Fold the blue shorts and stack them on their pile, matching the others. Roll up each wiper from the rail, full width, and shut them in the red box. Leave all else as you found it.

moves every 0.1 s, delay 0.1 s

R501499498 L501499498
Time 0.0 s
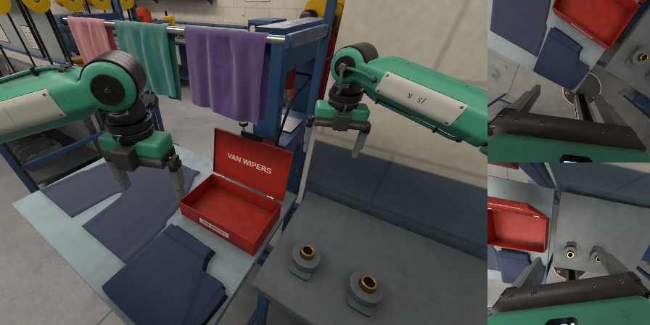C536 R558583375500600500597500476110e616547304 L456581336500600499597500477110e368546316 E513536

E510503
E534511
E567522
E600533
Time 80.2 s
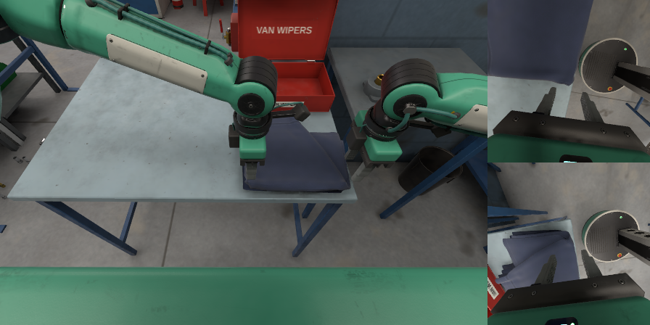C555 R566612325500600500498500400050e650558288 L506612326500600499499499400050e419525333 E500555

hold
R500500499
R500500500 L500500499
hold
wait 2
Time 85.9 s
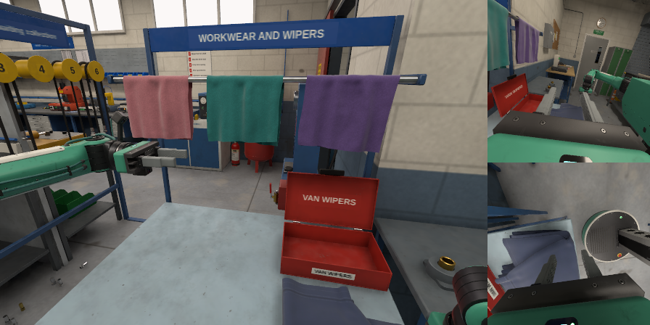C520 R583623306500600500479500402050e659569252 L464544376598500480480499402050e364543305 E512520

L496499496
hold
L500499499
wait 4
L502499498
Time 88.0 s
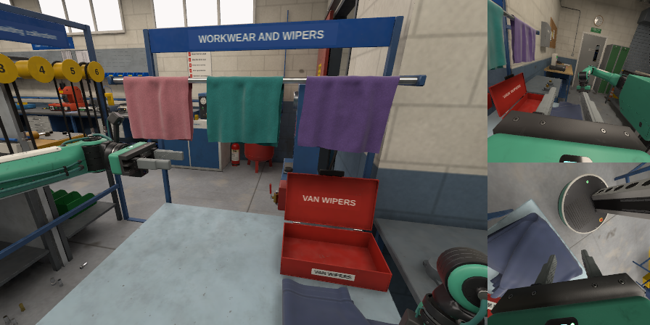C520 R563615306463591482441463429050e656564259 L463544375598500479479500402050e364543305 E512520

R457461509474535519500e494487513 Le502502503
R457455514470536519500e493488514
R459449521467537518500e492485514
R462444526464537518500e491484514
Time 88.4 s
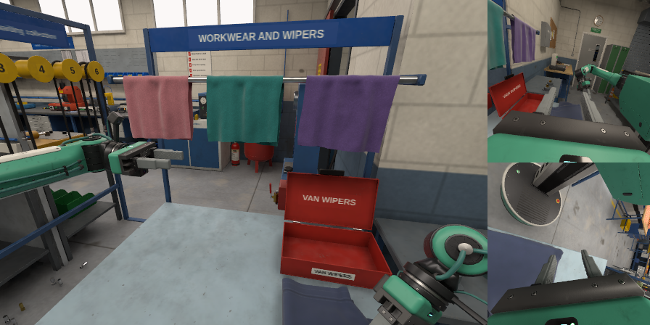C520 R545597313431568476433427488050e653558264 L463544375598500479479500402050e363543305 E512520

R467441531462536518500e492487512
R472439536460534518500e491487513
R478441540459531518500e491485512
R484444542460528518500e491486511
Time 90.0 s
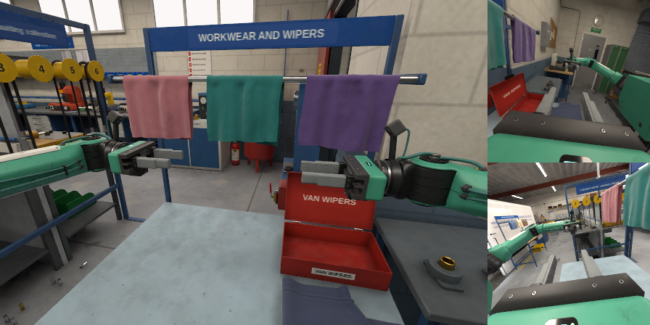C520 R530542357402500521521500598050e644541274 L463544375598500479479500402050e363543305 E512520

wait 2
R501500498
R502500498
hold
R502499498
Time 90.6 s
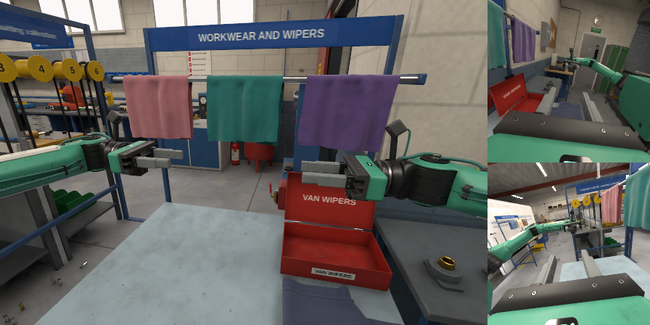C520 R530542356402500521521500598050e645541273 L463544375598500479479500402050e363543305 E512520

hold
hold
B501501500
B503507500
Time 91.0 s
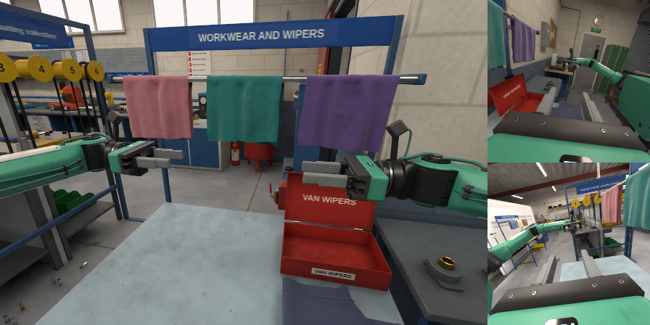C520 R531542356402500521521500598050e645541273 L463544375598500479479500402050e363543305 E512520

B507516500
B512525500
B517534500
B520542499
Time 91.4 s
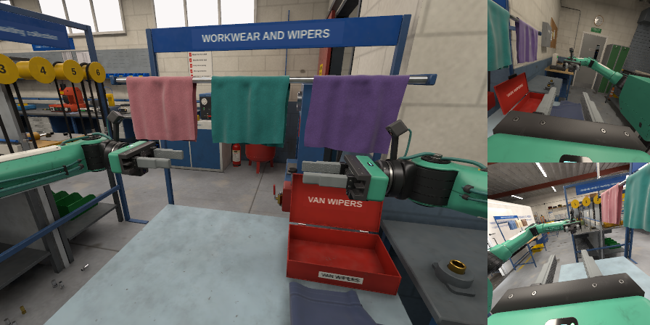C520 R531542357402500521521500598050e644541274 L463544375598500479479500402050e363543306 E512520

B523549499
B526554500
B529559500
B530561499
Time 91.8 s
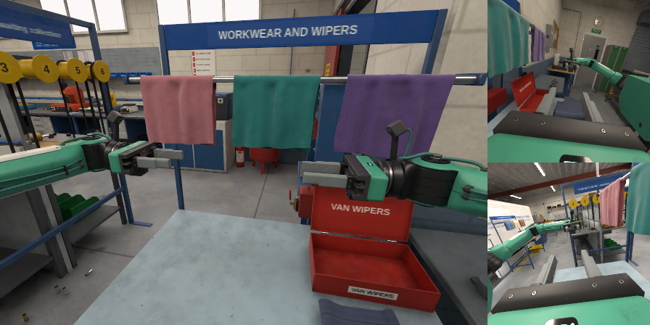C520 R531542356402500521521500598050e644541274 L463544375598500479479500402050e363543305 E512520

B530563499
B530563500
B529561500
B528558500
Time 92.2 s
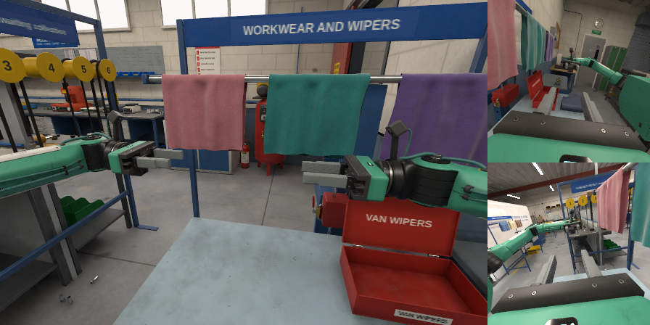C520 R531542356402501521521500598050e645541273 L463544375598500479479500402050e364543304 E512520

B526554500
B523547500
R502499498 B519540499
B516532499
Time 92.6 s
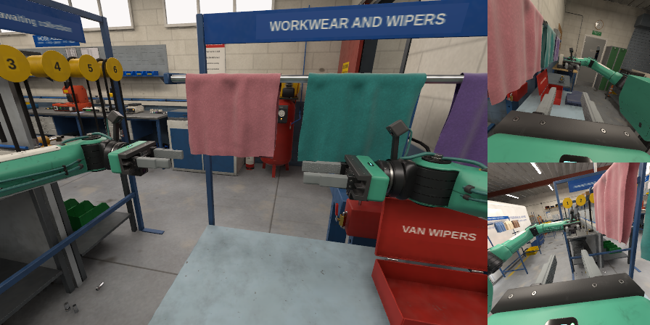C520 R531542356402501521521500598050e646541272 L463544375598500479479500402050e364543304 E512520

B512524500
B507514500
hold
hold
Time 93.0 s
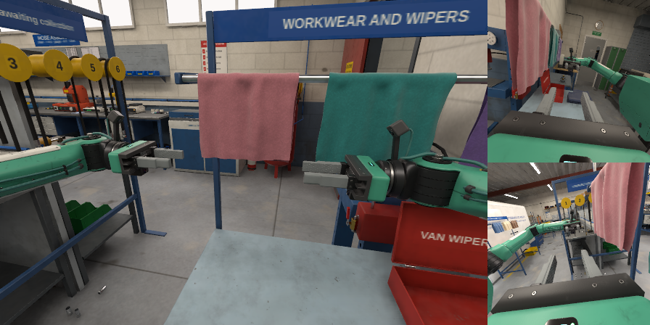C520 R531542356402501521521500598050e646541272 L463544375598500479479500402050e364543304 E512520

hold
hold
hold
hold
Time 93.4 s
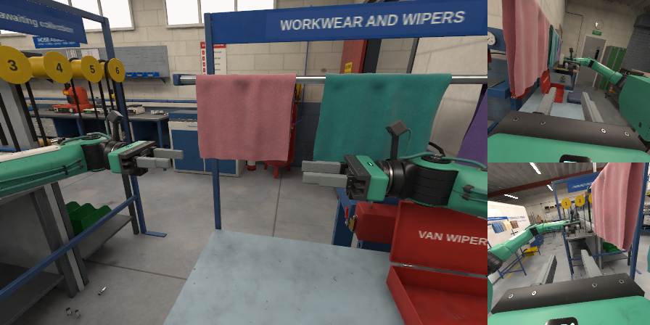C520 R531542356402500521521500598050e645541273 L463544375598500479479500402050e363543305 E512520

hold
hold
E499503
E494519
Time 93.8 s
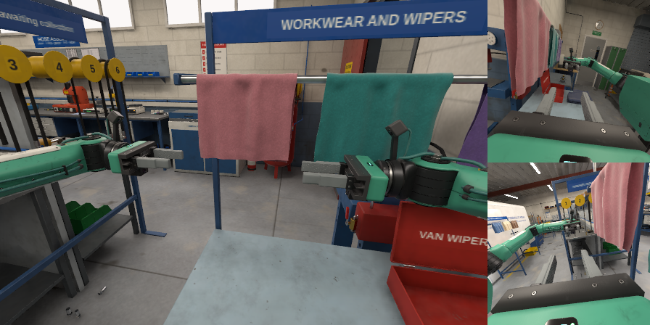C520 R530542356402500521521500598050e644541273 L463544375598500479479500402050e363543305 E512520

E487540
E483551
E486542
hold
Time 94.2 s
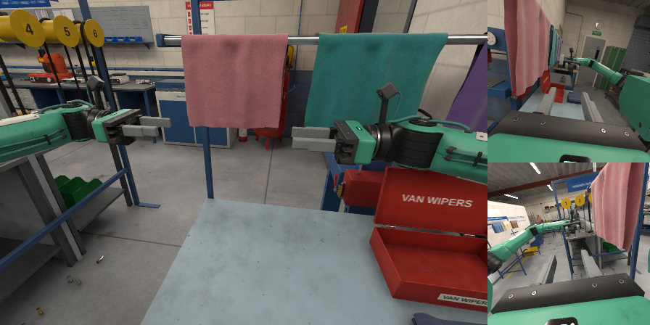C530 R524539359401500516516500599050e642537282 L455540373599500484484500401050e360540298 E509530

hold
hold
hold
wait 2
R501500503500500500480 L501500503500500500480
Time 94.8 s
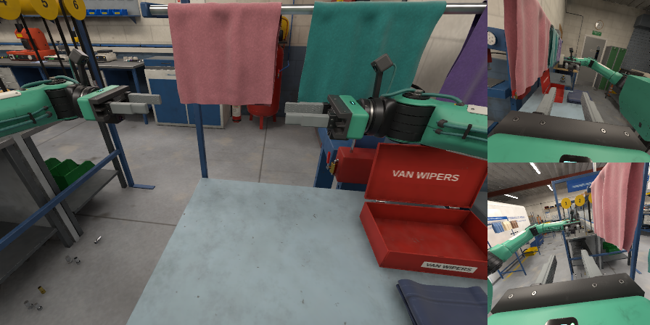C532 R522538359401500515515500599050e641537284 L453540373599500485485500401050e359539297 E508532

R501500509 L502500507
R500501515 L503501513
R500501519 L504501516
R501501520 L504501517
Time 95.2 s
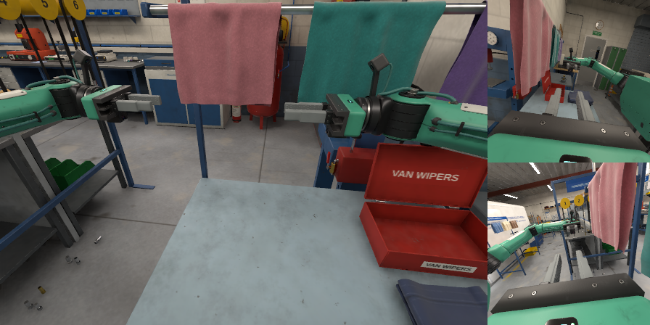C532 R522539364401501514514500599030e639537287 L454540378599500485485500401030e362539301 E508532

R501501520 L504502517
R501501520 L504501517
R500501521 L504502517
R501501521 L503502518
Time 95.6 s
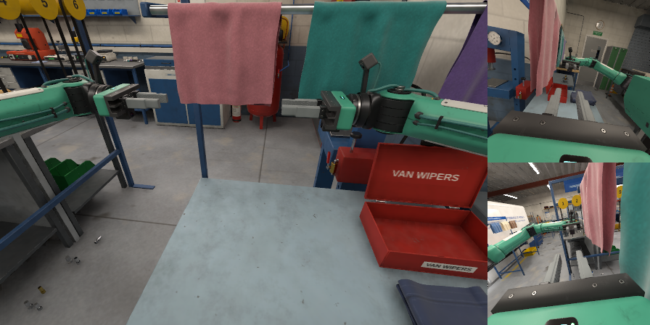C532 R522540373401501514514500599030e634538292 L455541385599500485485500401030e367538307 E508532

R501501520 L504502518
R501501520 L504501517e517498517
R500501520 L504501516e517498516
R501501516 L503501513
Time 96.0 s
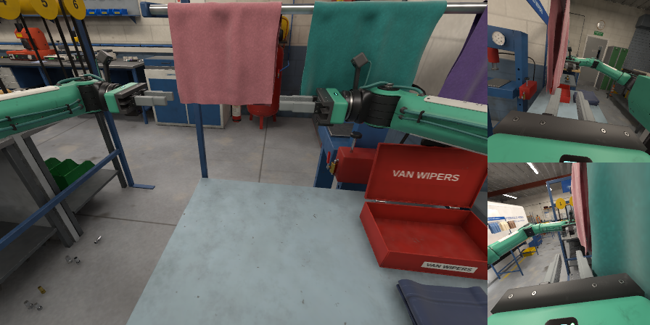C532 R522541382401501514514500599030e629539298 L457543393599500485485500401030e373538313 E508532

R501500511 L503501509
R501499505 L502499504
hold
hold
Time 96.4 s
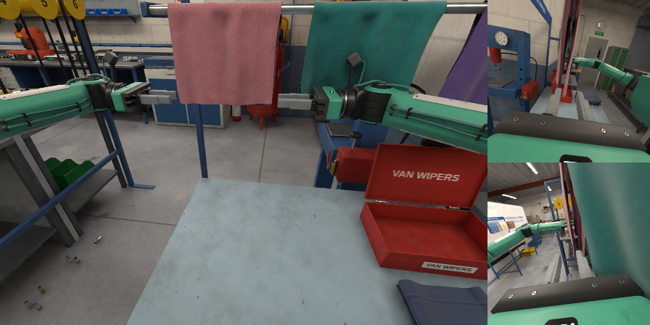C532 R523541387401501514514500599030e627539299 L457543397599500485485500401030e376538315 E508532

hold
hold
hold
hold
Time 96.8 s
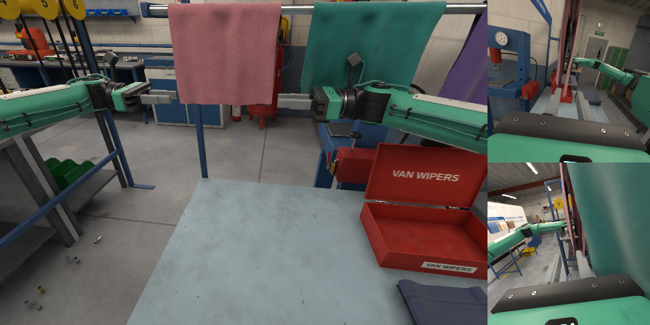C532 R523541387401501515515500599030e627539300 L457543397599500485485500401030e376538315 E508532

hold
hold
hold
hold
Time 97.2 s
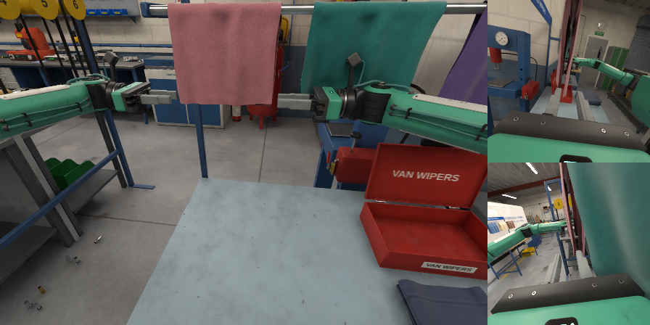C532 R522541387401501515515500599030e627539300 L457543397599500485485500401030e376538315 E508532

hold
hold
hold
hold
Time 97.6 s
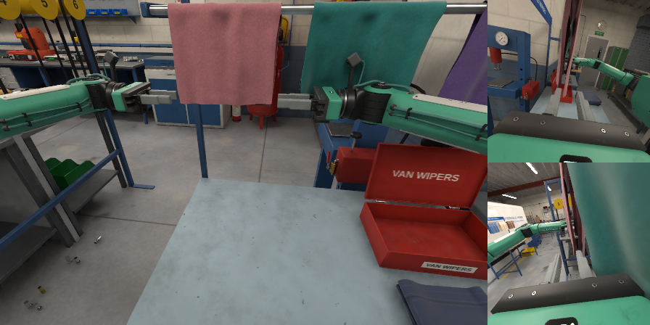C532 R523541387401501515515500599030e627539300 L457543397599500485485500401030e376538315 E508532

R499499498500500501500 L502500497
R498499498 L503501497501499500500
R496500499 L505501496
R494500499501500500500 L507501495
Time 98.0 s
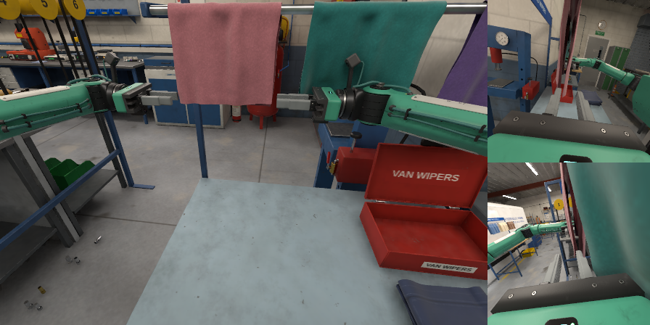C532 R521541387401500514514500599030e627540300 L458544397599500486486500401030e375538315 E508532

R493500499 L508500496
R493499500 L509499496
R493498500 L509499496
R493499499 L509499496
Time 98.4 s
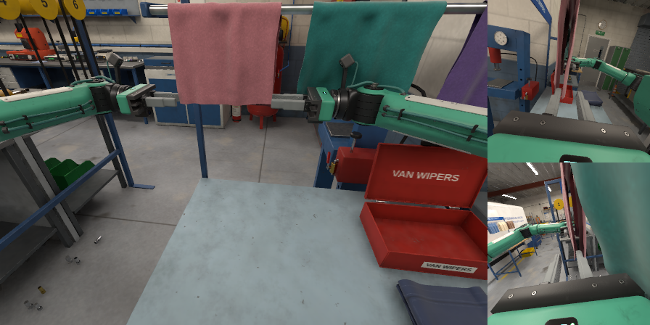C532 R518541387401500515515500599030e625540301 L462544395599500486486500401030e375538315 E508532

R492499499 L508499496
R492499500 L509499496
R493498500 L508499496
R493499500 L508499496
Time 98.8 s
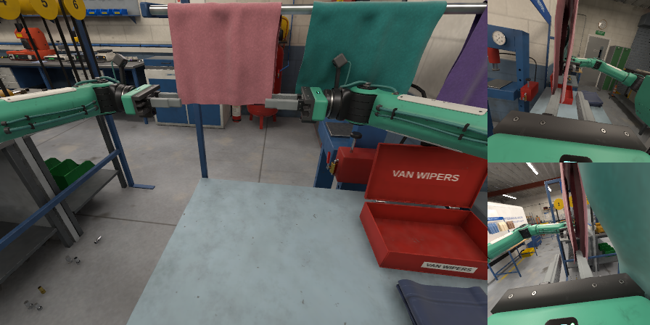C532 R515541388401500514514500599030e623540303 L465545394599500486486500401030e375538315 E508532

R492499500 L508498495
R492499500 L508499495
R495498500 L507499496
R497499499 L505499497
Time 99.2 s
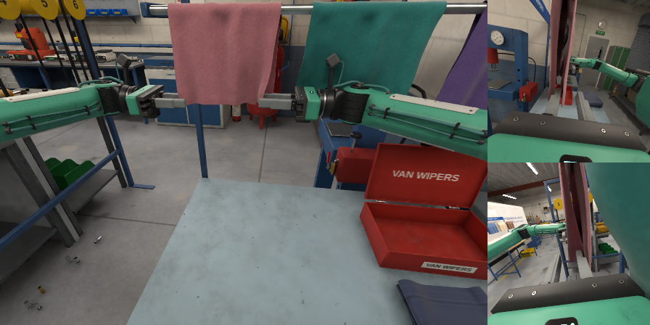C532 R511541389401500514514500599030e621540305 L468545393599500486486500401030e375538315 E508532

R499499499
hold
hold
hold
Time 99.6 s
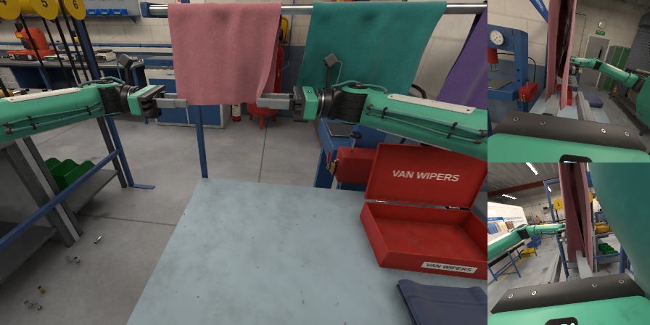C532 R511541389401500514514500599030e620540305 L468544393599500486486500401030e375538315 E508532

hold
hold
hold
hold
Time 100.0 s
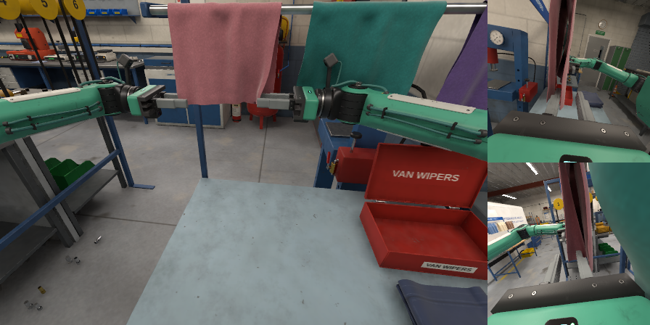C532 R511541389401500514514500599030e620540305 L468544393599500486486500401030e375538315 E508532

hold
hold
hold
hold
R504499498
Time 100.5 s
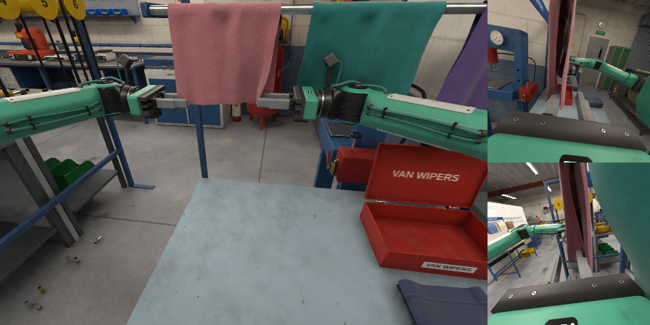C532 R511541389401500514514500599030e620540305 L468544393599500486486500401030e375538315 E508532

R507499497
R510499497
R511499497
R511499497
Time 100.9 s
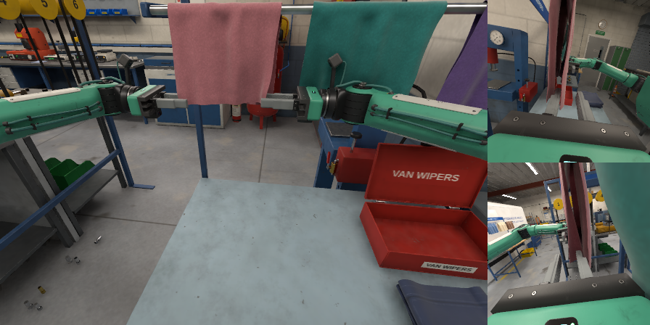C532 R514541388401500515515500599030e622540303 L468544393599500486486500401030e375538315 E508532

R508499498e500497499
R506499500e498498501
R504499502
R503500504499500500500
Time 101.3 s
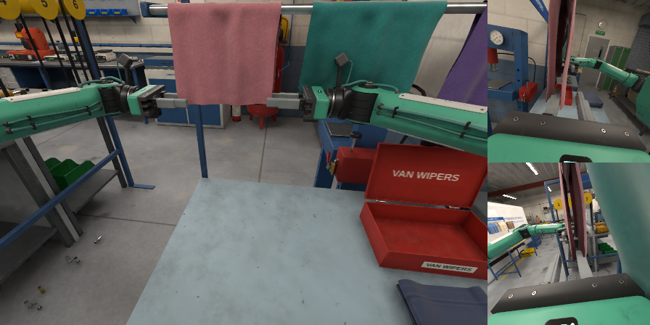C532 R517541389401500515515500599030e623539303 L468544393599500486486500401030e375538315 E508532

R501500504
R498499502
R494499501
R491499501 L501499498
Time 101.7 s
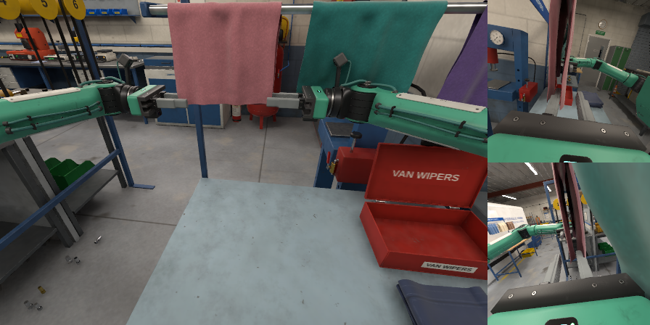C532 R516541390401500514514500599030e621539304 L468544393599500486486500401030e375538315 E508532

R490499501
R491499500
R492499499
hold
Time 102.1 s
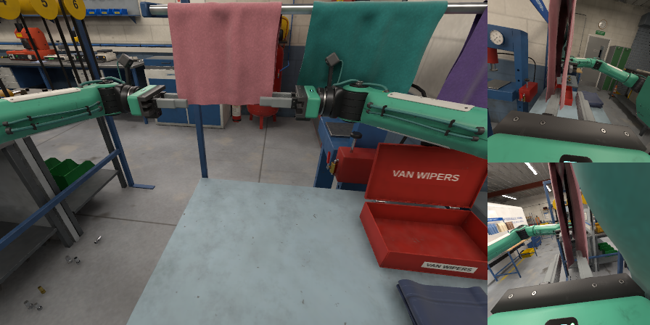C532 R511541391401500514514501599030e619539306 L468544393599500486486500401030e375538315 E508532

hold
hold
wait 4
R501499499500500500470 L501499499500500500470
hold
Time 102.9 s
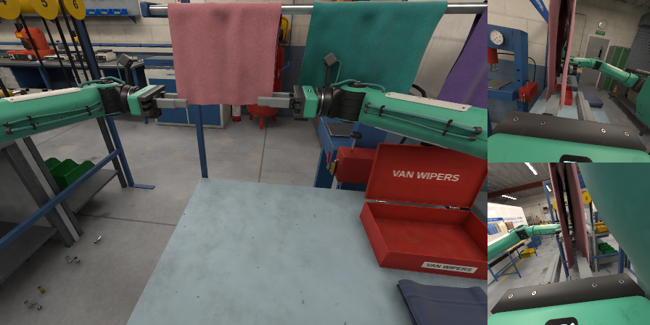C532 R511541391401500514514501599030e619539306 L468544393599500486486500401030e375538315 E508532

hold
hold
hold
hold
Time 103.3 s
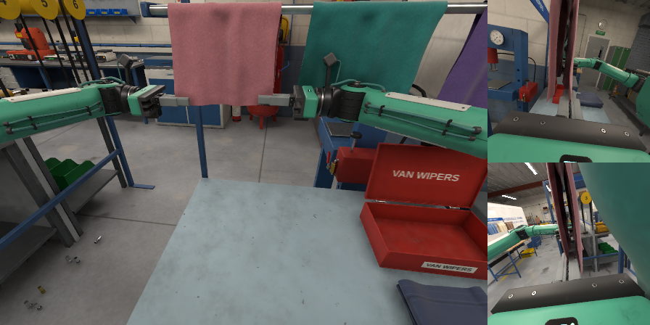C532 R511541391401500514514501599002e619539306 L468545393599500486486500401002e375538315 E508532

hold
hold
hold
L501498498
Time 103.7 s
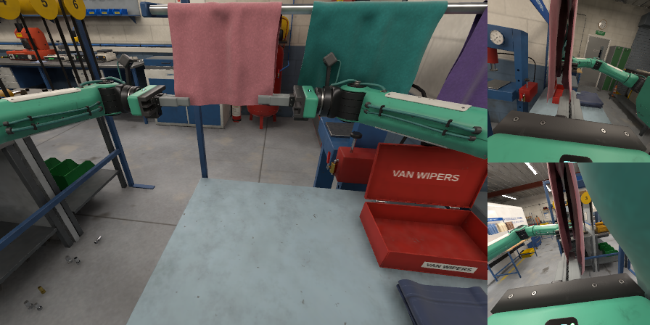C532 R511541391401500514514501599002e619539306 L468545393599500486486500401002e375538315 E508532

hold
hold
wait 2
R500499497 L501499498
R500499493 L500499494
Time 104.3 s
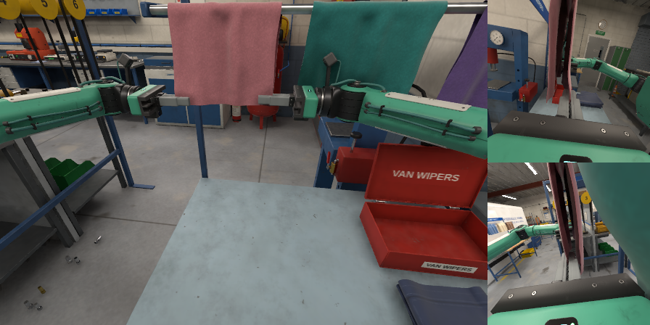C532 R511541391401500514514501599002e619539306 L468544393599500486486500401002e375538315 E508532

R500499488 L499499489
R499499481 L498498483e493497492
R498500476 L498498480
R498500474 L498498478
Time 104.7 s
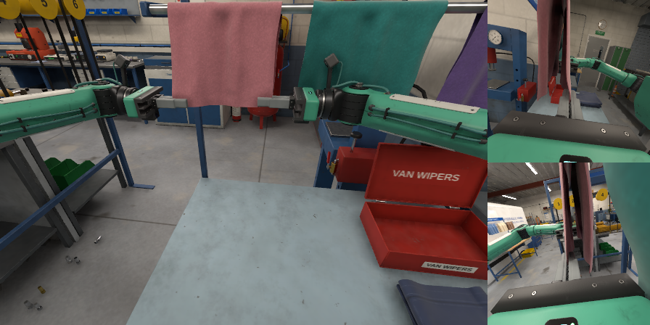C532 R510541384401500515515501599002e623539303 L468544387599500486486500401002e371537311 E508532

R498501474501499500500 L497499478
R498501474 L497499478
R498501474 L497499478500501501500
R498501475 L497499478
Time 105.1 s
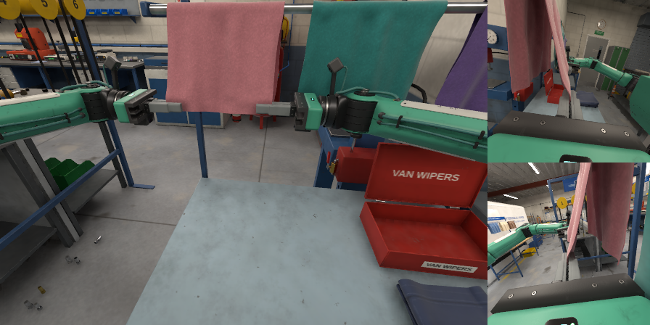C532 R509542374401500514514500599002e628539299 L466544379599500486486500401002e365538305 E508532

R498501474 L498499477
R498501474 L498499478
R497500475 L498498479
R498500480 L498499482
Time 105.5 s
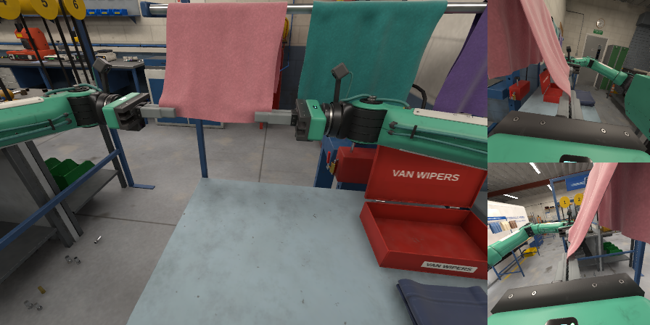C532 R508543364401500514514500599002e632540295 L465544370599500486486500401002e360540299 E508532

R499500485 L498499486e496499494
R500500491
hold
hold
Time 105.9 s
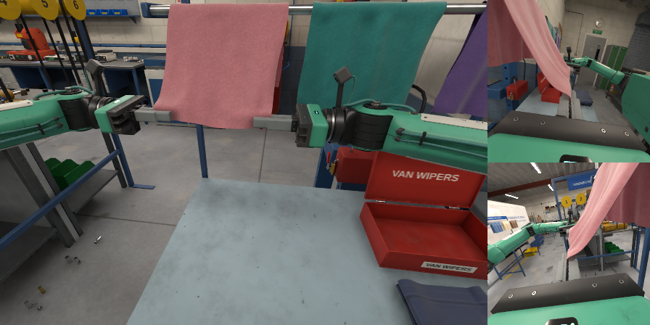C532 R507543360401500514514500599002e634540294 L464544367599500486486500401002e359540296 E508532

hold
L501499498
hold
hold
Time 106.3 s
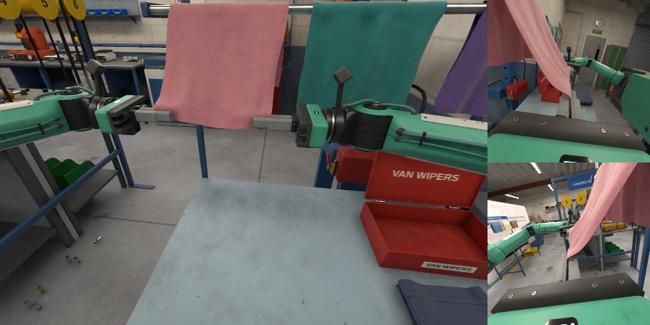C532 R507543360401500514514500599002e634540294 L464544367599500486486500401002e359540296 E508532

hold
R501499499
hold
hold
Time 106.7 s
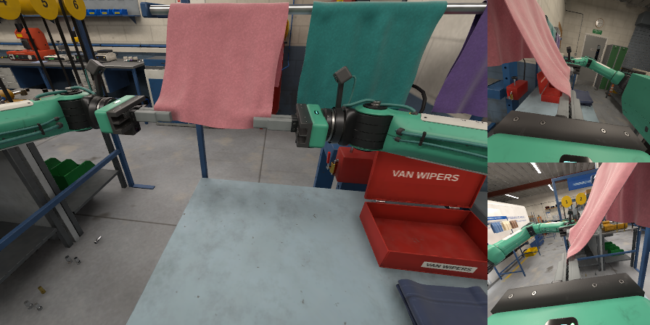C532 R507543360401500514514500599002e634540294 L464544367599500486486500401002e359540296 E508532

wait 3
R502499498 L500499499
hold
R502499499 L500499498
R502499499 L499499498
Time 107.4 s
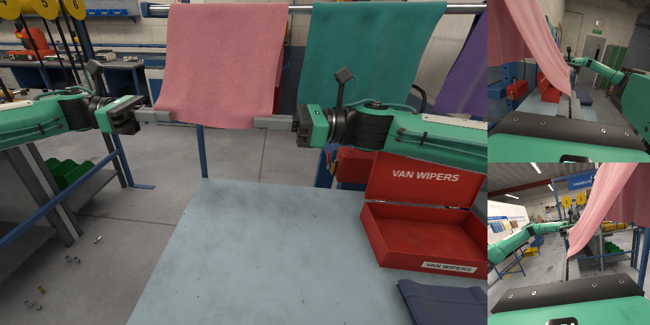C532 R507543360401500514514500599002e634540293 L464544367599500486486500401002e359540296 E508532

hold
R502499498 L500499499
R502499498 L500499499
R502499498 L500499499
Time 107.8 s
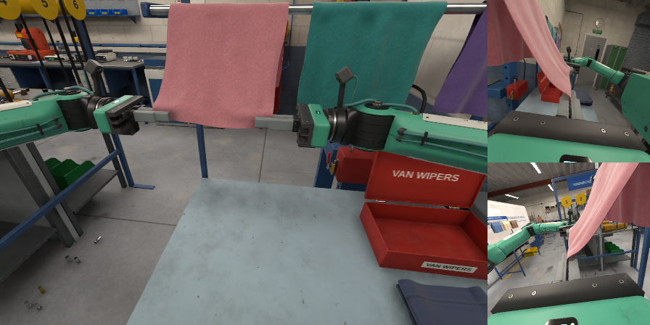C532 R508543360401500514514500599002e634540293 L463544367599500486486500401002e358540296 E508532

R502499498 L499499499
R502499498
hold
R502499499 L500499498
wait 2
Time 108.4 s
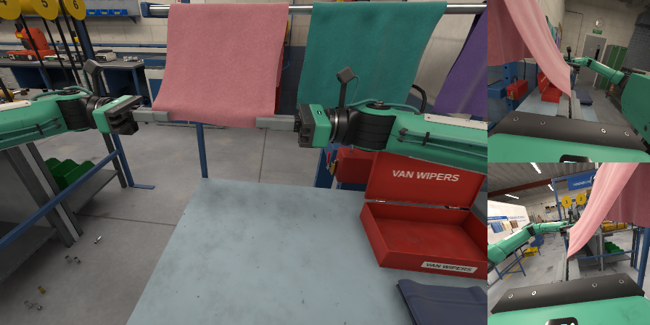C532 R509543360401500514514500599002e635540293 L463544367599500486486500401002e358540296 E508532

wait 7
R502499498502500500500 L500499499501500500500
R502499498509500499500 L500499499508500499500
R501499498518500498500 L500499499518500497500
R501500499529501497500 L500499499530500496500
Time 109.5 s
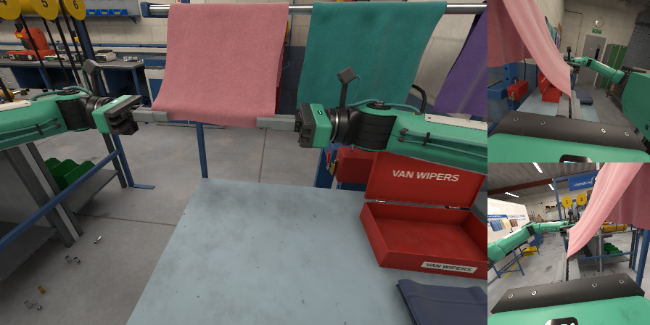C532 R509543360401500514514491599002e635542293 L463544367599500486486508401002e358541296 E508532

R502499499538501495500 L500498499539500495500
R502499499545501494500 L500498498545500494500e500508503
R502499499549500494500 L500499498548500493500
R502499498551500494500 L500499498551500493500
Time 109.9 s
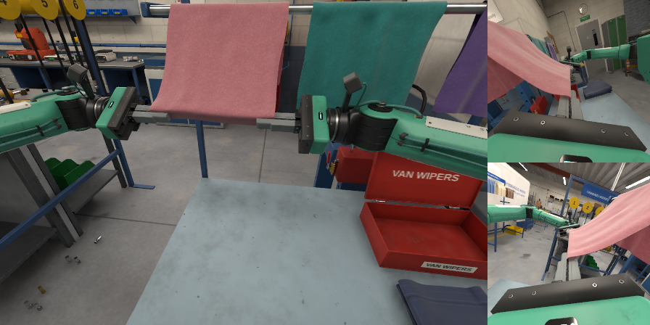C532 R509543360401500514511438577002e636550294 L463544367599501485488562422002e357545297 E508532

R501499498551501494500 L500499499551500493500
R501499498551501494500 L500499499551500492500e501509504
R502499499551500493500 L500499499551500492500
R502499499551500493500 L501499498551500493500
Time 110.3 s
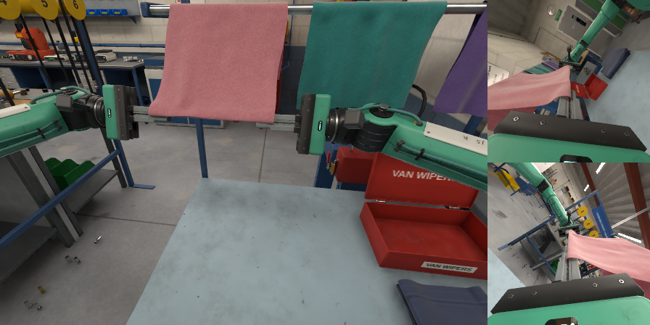C532 R509543360401499514502401514002e635559296 L463544367599500485498599485002e357550297 E508532

R501499498551501494500 L500499498551500493500e501510504
R501499498551501494500 L500499499551500493500
R501499498551500494500 L500498499551500493500
R502499499551500494500e493523504 L500499498552500492500e502507503
